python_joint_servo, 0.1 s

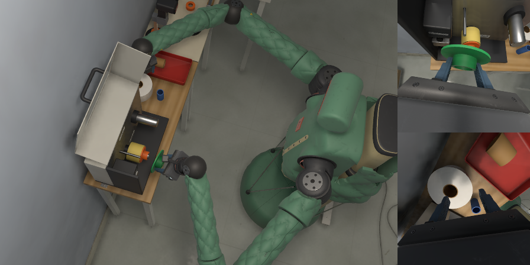R joints 93 31 -80 84 -89 101 96, 888 -125 101, 0 0 -100, -69 -73 0, 69. L joints 68 63 -44 130 -113 87 45, 696 295 174, 65 -16 -74, -23 -97 0, 51. Torso joints 472. Base. Camera 538 778 1768, 3 -38 -93, -97 -22 6
right.servo_j([1.621, 0.546, -1.399, 1.460, -1.561, 1.768, 1.672])
right.gripper.move(0.069)
left.servo_j([1.186, 1.105, -0.773, 2.266, -1.965, 1.514, 0.781])
left.gripper.move(0.051)
torso.move(0.472)
base.move(0.000, 0.000, 0.000)

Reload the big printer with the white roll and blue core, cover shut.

right.servo_j([1.618, 0.546, -1.400, 1.460, -1.564, 1.764, 1.671])
left.gripper.move(0.041)
